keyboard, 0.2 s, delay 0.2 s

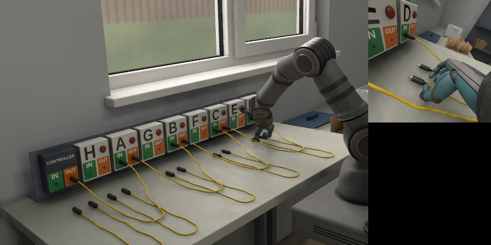R 259 475 1488, -28 89 36, 79 0 62, 11, tips 15 23 90, 14 56 91, 6 37 62. Base. Camera 487, -2 25 97, 100 6 0

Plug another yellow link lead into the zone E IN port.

> f1 w1 x8 index 1 -4 0
